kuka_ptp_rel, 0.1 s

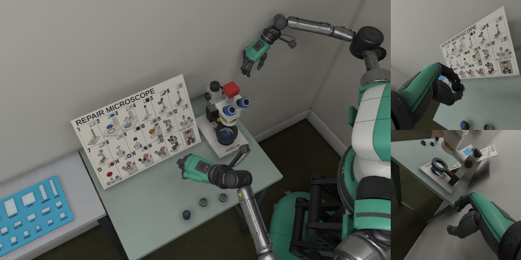R joints 97 87 -82 91 117 -68 -50, 501 -422 132, 0 0 -100, 64 77 0, 46, tips 15 16 125, 24 77 126, 6 77 125, -10 40 66, -21 39 59. L joints 98 55 -77 112 52 -58 54, 613 129 205, 30 -14 -94, -93 19 -32, 21, tips 15 -29 124, 23 -64 125, 6 -64 125, -10 -43 56, -22 -41 51. Torso joints 178. Base. Camera 479 617 1229, 13 -52 -84, -96 -27 2

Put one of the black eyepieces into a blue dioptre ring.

R: PTP_REL {A1 0.07, A2 -0.01, A3 0.06, A4 0.00, A5 -0.03, A6 -0.09, A7 0.06}
R: GRIP(45.6)
L: PTP_REL {A1 0.83, A2 -0.75, A3 0.50, A4 1.69, A5 0.06, A6 0.39, A7 0.14}
L: GRIP(5.8)
